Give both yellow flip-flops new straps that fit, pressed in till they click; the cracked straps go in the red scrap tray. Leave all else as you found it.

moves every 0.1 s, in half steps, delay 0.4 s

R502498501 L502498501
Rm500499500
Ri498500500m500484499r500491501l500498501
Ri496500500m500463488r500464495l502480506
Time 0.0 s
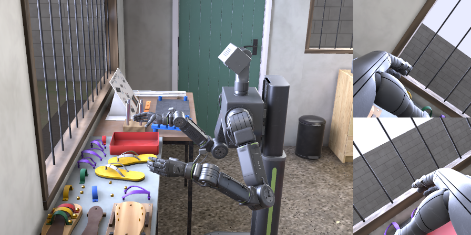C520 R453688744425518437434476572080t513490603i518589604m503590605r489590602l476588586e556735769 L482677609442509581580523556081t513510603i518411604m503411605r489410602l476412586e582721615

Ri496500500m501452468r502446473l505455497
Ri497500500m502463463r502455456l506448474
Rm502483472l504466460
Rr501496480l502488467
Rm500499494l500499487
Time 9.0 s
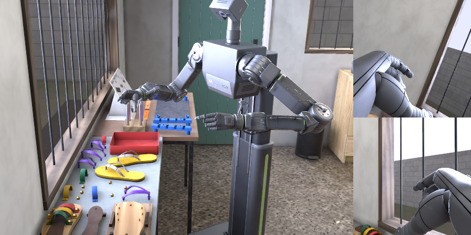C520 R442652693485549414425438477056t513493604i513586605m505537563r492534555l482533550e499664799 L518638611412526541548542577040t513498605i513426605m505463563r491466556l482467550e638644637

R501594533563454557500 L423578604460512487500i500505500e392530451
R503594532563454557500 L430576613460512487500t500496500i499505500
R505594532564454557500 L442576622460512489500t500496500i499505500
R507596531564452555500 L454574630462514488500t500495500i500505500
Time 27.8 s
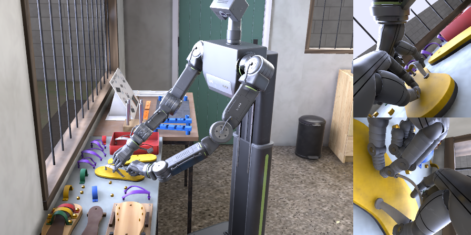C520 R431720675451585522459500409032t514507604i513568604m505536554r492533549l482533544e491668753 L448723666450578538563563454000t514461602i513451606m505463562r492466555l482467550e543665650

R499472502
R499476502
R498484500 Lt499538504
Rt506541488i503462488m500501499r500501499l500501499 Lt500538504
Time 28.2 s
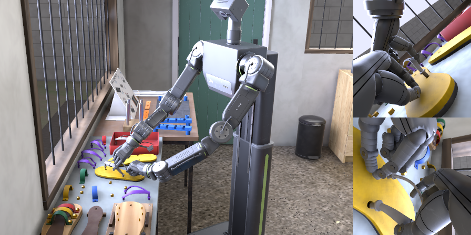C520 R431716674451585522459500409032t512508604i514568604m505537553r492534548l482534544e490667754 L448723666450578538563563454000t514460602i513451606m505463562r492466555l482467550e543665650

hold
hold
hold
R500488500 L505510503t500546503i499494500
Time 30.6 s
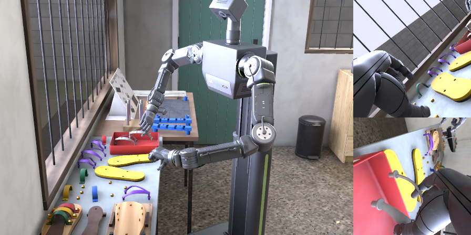C520 R456704744448585492514500401032t513508604i512568603m505538552r492535547l482535543e493626828 L475694637450578537563563454032t513491604i513430606m505463562r492466555l482467550e581658619

R502528500
R502512501
R502506501
hold
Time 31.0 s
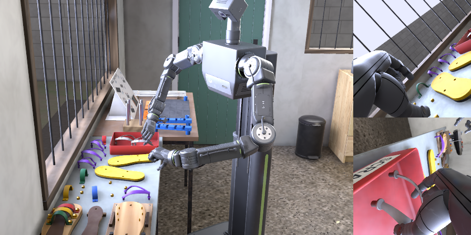C520 R457717746449585491517500401032t513508604i512568603m505538552r492535547l482535543e496632827 L475694637450578537563563454032t513491604i513430606m505463562r492466555l482467550e581658619

hold
hold
R502506501500500502500t502531493i505471494r500501500
Rt500511499i501490500
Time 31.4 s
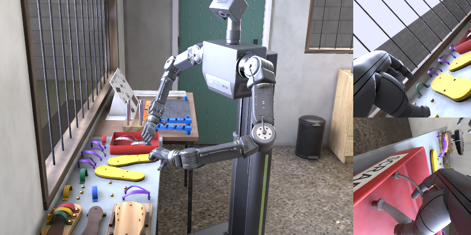C520 R457720746448585491517500401032t512508604i511568603m505538552r492535547l482535543e496635826 L475694637450578537563563454032t513491604i513430606m505463562r492466555l482467550e581658619

R503506503t500499500i499500500r500499500
R503506505502500501500t500498500i499501500r500499500
Rt500498500i500501500
R503506503t500498500
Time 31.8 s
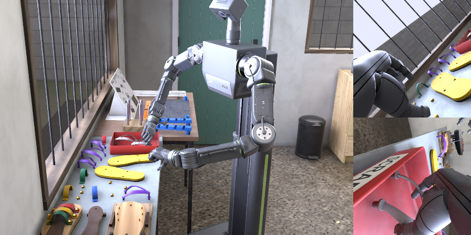C520 R457720746448585491517499401031t512509604i512567603m505538552r492535547l482535543e496635826 L475694637450578538563563454032t513491604i513430606m505463562r492466555l482467550e580658619

Rt501495500i501503501m500500502r500500501l500499501
R501506504t501490500i501510501m500497504r500499503
Rt501488500i503514501m500499506r499501504l500498504
Ri503512500m500499509r500499505
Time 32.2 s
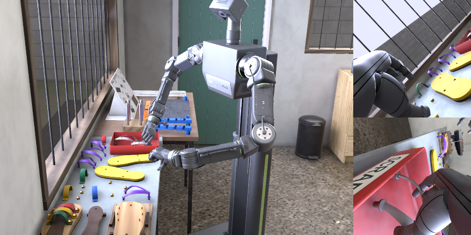C520 R457720746447585490517499401037t512505604i511572603m505538552r492535547l482535543e497635826 L475694637450578538563563454032t513491604i513430606m505463562r492466555l482467550e581658619

R501500504i503508498m500501508
R502492501i500501500r500500502l500501503 L502498500
R502478501t500500501i499499501m500500501r500500502l500501503
R502462500r500500503l501500503
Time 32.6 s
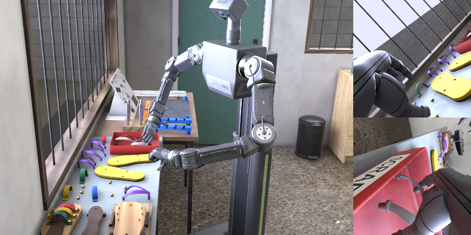C520 R457721747448585491517500401053t513495604i512584604m505536557r492535550l482533545e497636826 L475694637450578538563563454032t513491604i513430606m505463562r492466555l482467550e580658619

R497440497i499498501r500500502
R486426493500502502500
R459428481500506502500
R429440467499510504500
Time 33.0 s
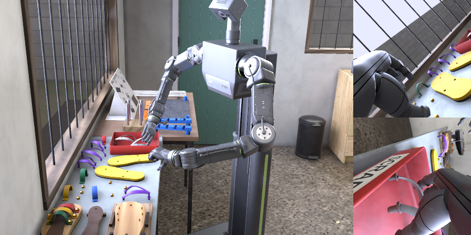C520 R457720747448585491517500401058t513492604i513588604m505537564r492534553l481534548e497635826 L475694637450578537563563454032t513491604i513430606m505463562r492466555l482467550e581658619

R399458452499514504500
R378470442499516506500
R368482436499518506500
R364488435499518506500
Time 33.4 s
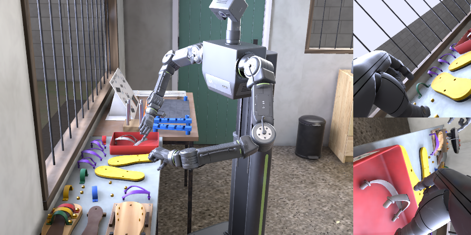C520 R453708745447584493515501401056t513492604i512586605m505536563r492534555l482533550e494627828 L475694637450578537563563454032t513491604i513430606m505463562r492466555l482467550e581658619

R364496435499518506500
R364502437499518506500
R371510439499518506500
R382518443499516506500
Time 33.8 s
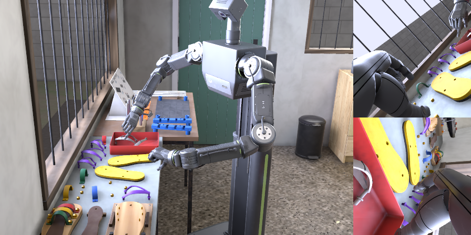C520 R431703735444583498505501400056t513492604i512586605m505536563r492534555l482533550e486632820 L475694637450578537563563454032t513491604i513430606m505463562r492466555l482467550e581658619

R410532457499514506500
R440546471
R470546486
R491538496500502502500
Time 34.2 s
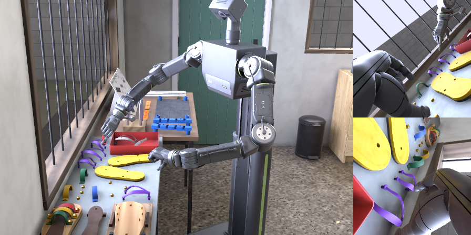C520 R407704724442581504494500400056t513492604i512586605m505536563r492534555l482533550e476641804 L475694637450578537563563454032t513491604i513430606m505463562r492466555l482467550e581657619

R500524502
hold
hold
hold
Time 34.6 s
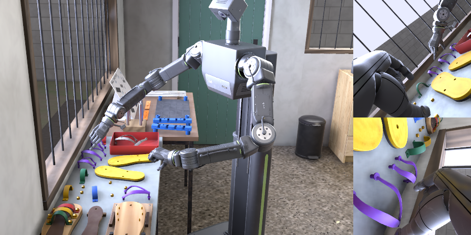C520 R397710719440580506490500401056t513492604i512586605m505536563r492534555l482533550e472645789 L475694637450578537563563454032t513491604i513430606m505463562r492466555l482467550e581657619

hold
hold
hold
R504498501
hold
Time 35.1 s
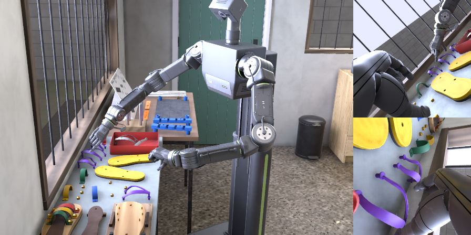C520 R397713719440580507489500401056t513492604i512586605m505536563r492534555l482533550e472647787 L475694637450578537563563454032t513491604i513430606m505463562r492466555l482467550e581658619

R504498501
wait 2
R502510500t500506500i500495500
R502522500
R501536498t500506500i500495500
R502540500t500505500i500495500
R502530500t500506500i500494500
R502518501t500506500i500494500
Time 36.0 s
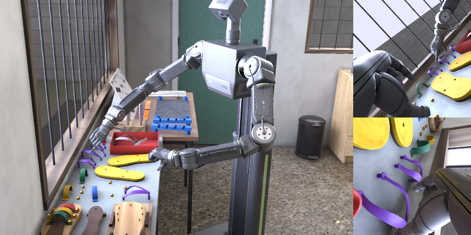C520 R397714719440580507489500401051t513495604i512583605m505536563r492534555l482533550e472647788 L475694637450578537563563454032t513491604i513430606m505463562r492466555l482467550e581658619

Rt500506500i500494500
Rt500505500i500494500
Rt500504500i500494500
Rt500514500i501485500m500500498r500500499l500500499
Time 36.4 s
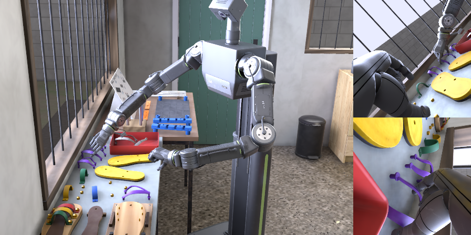C520 R397720719440580507489500401041t513502604i513576605m505536563r492534555l482533550e472649784 L475694637450578537563563454032t513491604i513430606m505463562r492466555l482467550e581658619

Rt502530495i503471495m500500497r500500497l500500498
Rt504542488i505460487
Rt504541488m500500497l501500498
Rt504541487i505461487m500500497r500500498l501500498
R504494499r500500498
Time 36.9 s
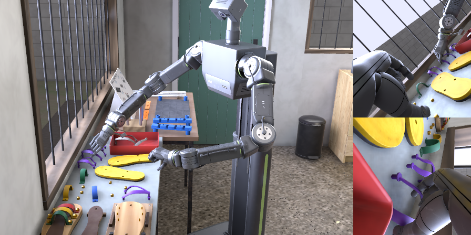C520 R397721719440580507489500401034t513506604i512571605m505536562r492534555l482533550e472649783 L475694637450578537563563454032t513491604i513430606m505463562r492466555l482467550e581658619

R504488499t502539488m500500497r500500498l500500498
R502468501
R502444501t501537489m500500497r500500498l500500498
R502416501
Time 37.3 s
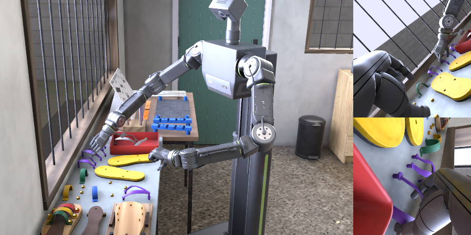C520 R397721719440580507489500401028t514511603i512567603m506536559r492534552l483533547e472649783 L475694637450578538563563454032t513491604i513430606m505463562r492466555l482467550e581658619

R504398499
R504402501t501537488m500501498r499501498l500501499
R502422500
R502452501
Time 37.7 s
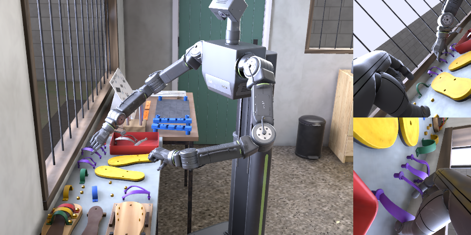C520 R397718719440580507489500401027t514513603i511569603m506537556r492534550l482533546e472648786 L475694637450578538563563454032t513491604i513430606m505463562r492466555l482467550e581658619

R502478500
Rr500501499l500501499
hold
hold
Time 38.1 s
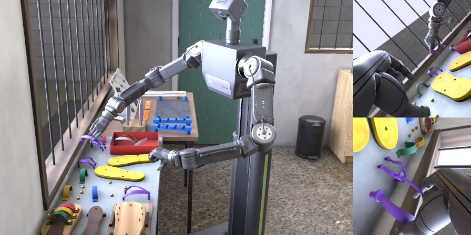C520 R397701719440580507489500401028t513513603i511569603m506537553r492534548l482534544e471643793 L475694637450578538563563454032t513491604i513430606m505463562r492466555l482467550e581658619

R518496498500494500500
R536492494500488500500
R569488486502478500500
R596488482502468500500
R620492476501458498500
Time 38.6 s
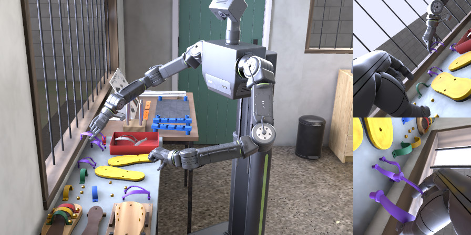C520 R397698719440580507489500401028t513513603i511569603m506537553r492535547l482535543e471642793 L475694637450578538563563454032t513491604i513430606m505463562r492466555l482467550e581658619

R632496476501454498500
R637504472501452496500
R633514473501454496500
R614532478501460496500
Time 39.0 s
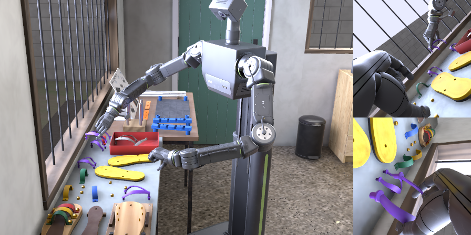C520 R406697716440580501500501400028t513513603i511569603m506537553r492535547l482535543e472640798 L475694637450578538563563454032t513491604i513430606m505463562r492466555l482467550e581658619

R590550481501468498500
R559566488500480498500t501536489i507459488r500501500
R534574494
R514568499500496498500
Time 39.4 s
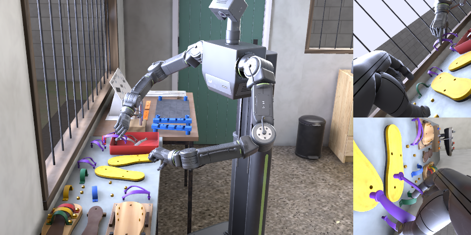C520 R429697712443581485528502404028t513513603i511569603m506537553r492535547l482535543e475637805 L475694637450578538563563454032t513491604i513430606m505463562r492466555l482467550e581658619

R506556499
R502538501
R502522501
R502510501
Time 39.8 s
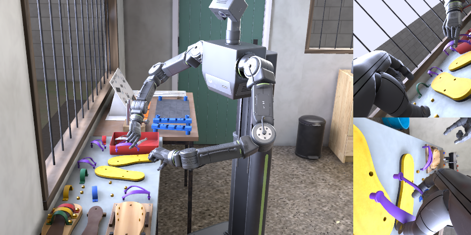C520 R441708709446581477541502409028t512513603i511569603m506537553r492536547l482535543e476640804 L475694637450578538563563454032t513491604i513430606m505463562r492466555l482467550e581658619

hold
hold
hold
R502500501500502498500
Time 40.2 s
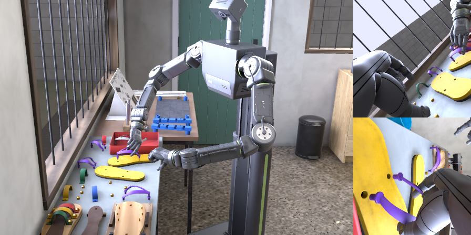C520 R442716709447581477542501409028t511513603i511569603m506537553r492536547l482535543e476643801 L475694637450578537563563454032t513491604i513430606m505463562r492466555l482467550e581658619

R504504501500504498500
R504506501499504496500
R502510501
R502510501
R502512501
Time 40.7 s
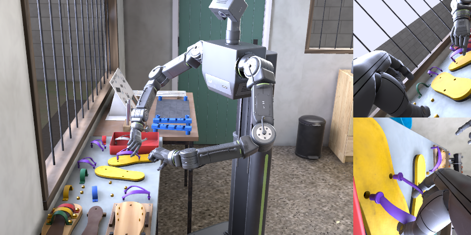C520 R442716709447582477542501409028t511513603i511569603m506537553r492536547l482535543e476643801 L475694637450578537563563454032t513491604i513430606m505463562r492466555l482467550e581658619

R502512501
R502512501
R502508500
hold
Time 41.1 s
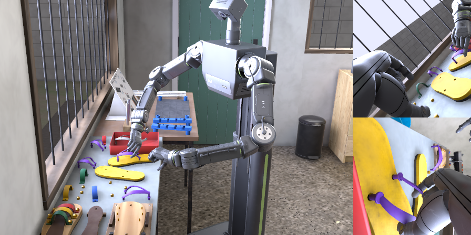C520 R442718709448582478540500408028t511513603i511569603m506537553r492536547l482535543e476644800 L475694637450578537563563454032t513491604i513430606m505463562r492466555l482467550e581658619

hold
Rt504536489
hold
hold
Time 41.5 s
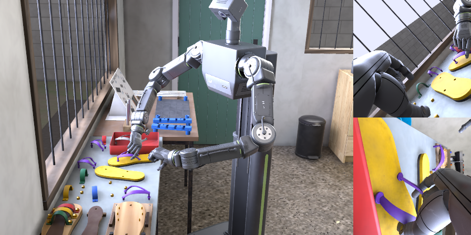C520 R442720709448582477540500408028t511513603i511569603m506537553r492536547l482535543e476645799 L475694637450578537563563454032t513491604i513430606m505463562r492466555l482467550e581658619

R502504501
R502510501
R502518501
R502524501
R500526502
R500528502502500500500t507537489i507460488
R500526500
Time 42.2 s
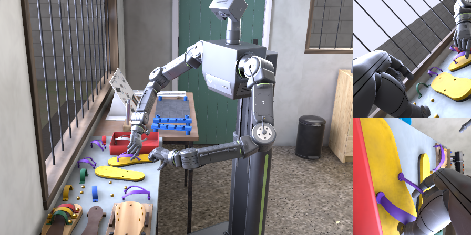C520 R442721709448582477540500408027t510513603i511569603m506537553r492536547l482535543e476645799 L475694637450578537563563454032t513491604i513430606m505463562r492466555l482467550e581658619

R498502500500500500500
hold
hold
hold
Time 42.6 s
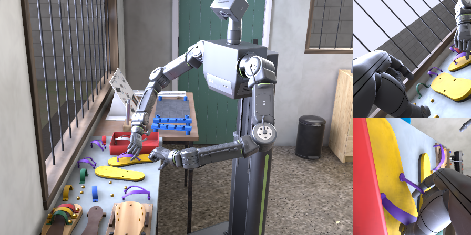C520 R442721709448582477540499408027t508513603i511569603m506537552r492536547l482535543e476645798 L475694637450578538563563454032t513491604i513430606m505463562r492466555l482467550e580658619

hold
R500502500
hold
R502500500
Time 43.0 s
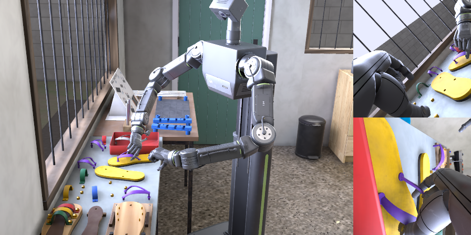C520 R442721709448582477540499408027t509513603i511569603m506537552r492536547l482535543e476645799 L475694637450578538563563454032t513491604i513430606m505463562r492466555l482467550e580658619

R502498501
R502496501
R502494501500500498500
R504490501t504537488
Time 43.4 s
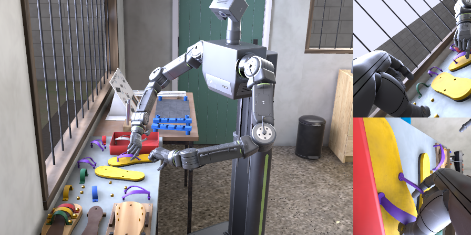C520 R442721709448582477540500408027t510513603i511569603m506537552r492536547l482535543e476645799 L475694637450578538563563454032t513491604i513430606m505463562r492466555l482467550e581658619

R504488501
hold
hold
hold
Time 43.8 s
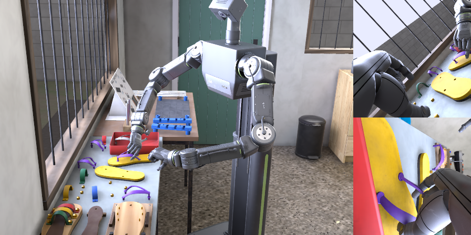C520 R442721709448582477540500408027t511513603i511569603m506537553r492536547l482535543e476645799 L475694637450578538563563454032t513491604i513430606m505463562r492466555l482467550e581658619

hold
Rt502537488 Le498506509
R502498501502500500500 Le497522523
Le497536540
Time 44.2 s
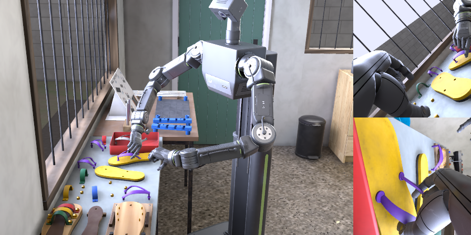C520 R442719709448583477540499408027t511513603i511569603m506537553r492536547l482535543e476644800 L475694637450578537563563454032t513491604i513430606m505463562r492466555l482467550e581658619

Le495544550
R502498500t501528493i505469493 L500500502500498500500t500504500i500496500e492542553
R502500500t500510499i502489500 L498502499501488496500t500509500i500491500e499530539
R502504500t501500500i499500500 L493504496504474491500t500514500i500486499
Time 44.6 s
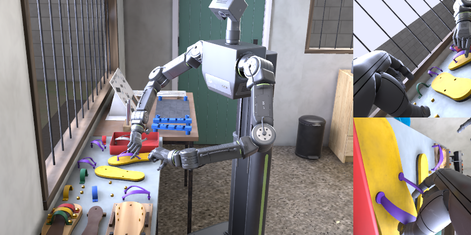C520 R442719709449583477540500408027t510513603i511569603m506537553r492536547l482535543e476644800 L475694637450578538563563454032t513491604i513430606m505463562r492466555l482467550e581659620

R502506500t501500500i498501500 L484508491506452480500t500513500i500488499
R502506500t501500500i499501500 L476510487508432472500
Rt500499500i500501500 L473510488510424471500e516498498
Rt500495501i500503501m500500502r500499501l500499501 L471502490511424475500e498528544
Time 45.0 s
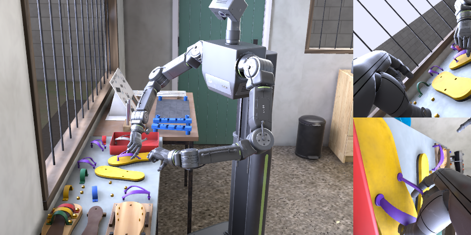C520 R442720709449583478540500408030t509511603i513570603m506537553r492536547l482535543e476644799 L474695637450578536565562456040t513496605i513424606m505463562r492466555l482467550e580666628

R502500500t501488501i501509501m500499505l500500502 L469504491511422477500e473560598
Rt503481500i502513501m500500505r500498505l500498504 L465506483512414471500e445572644
Rt502486500m500499503r500499503l500499502 L464512478513404466500e419556648
R504500499t502494500i501505500m500500503r500499506l501499504 L464514476514400462500e400528618
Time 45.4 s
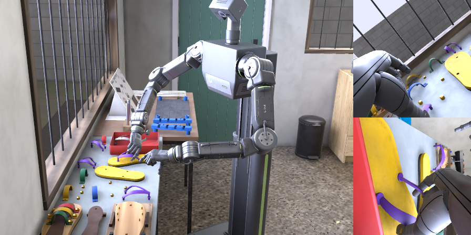C520 R442721709449583478540500408033t510509603i511573603m506537553r492536547l482535543e476645799 L470697634453585521586550488056t513507604i513414605m505463562r492466555l482467550e584665627

R504498499m500500504l501499503 L462514478511398460500e389498569
R503496497i500499501m500500504l501499503 L458512477511398460500e377474526
R503490497m499500505r500500502 L457510475510400463500e364458517
R503478497m499501504l500500501 L460512476510404465500e357440510
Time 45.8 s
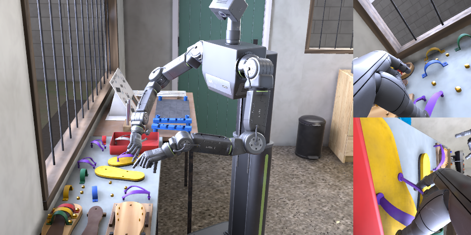C520 R442721709449583478540500408058t512491604i513587604m506537557r492534551l481534546e476645799 L464699631462592507587533536056t513507604i513414605m505463562r492466555l482467550e576675647

R502460500m500500501 L464520479509414467500
R502434501 L474532485508432473500
R502414500 L484542491506454480500e415438505
R502398500m500500499 L495544497504476489500e451458491
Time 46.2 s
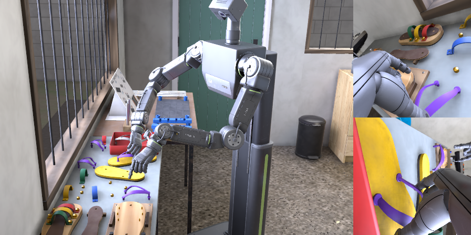C520 R442720709449583478540500408055t513493604i513586605m505536563r492534555l482532549e476645799 L457703627483599498555511583056t513507604i513414605m505463562r492466555l482467550e556673655

R502398500 L501536498501490496500e476474485
R502414500 L503522497e491488490
R502442500
R502468500
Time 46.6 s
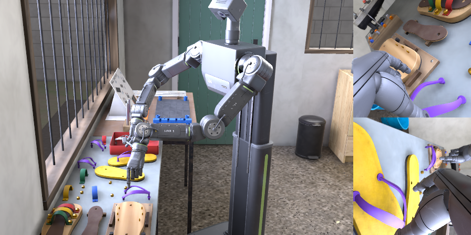C520 R442709709449583478540500408055t513493604i513584605m505536563r492534555l482533550e476642803 L453709625499600500521500598056t513507604i513414605m505463562r492466555l482467550e536662658

hold
hold
hold
hold
